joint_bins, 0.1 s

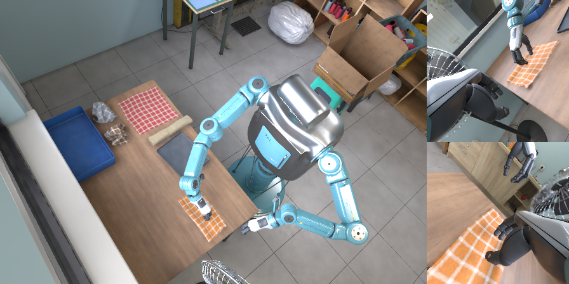R joints 77 2 -74 41 97 -64 -66, 576 21 38, 0 0 -100, -6 100 0, 40, tips 15 19 124, 21 74 125, 4 74 125. L joints 50 68 -57 132 35 -56 49, 472 229 118, 16 -5 -99, -93 34 -17, 30, tips 15 -24 124, 22 -69 125, 4 -70 125. Torso joints 256. Base. Camera 948 261 1505, -39 -31 -87, -78 61 13

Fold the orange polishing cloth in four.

127 126 128 124 128 128 125 107 128 128 128 128 128 128 128 128 128 128 128 128 128 128 128 128 80 128 128 128 128 128 128 128 128 128 128 128 128 128
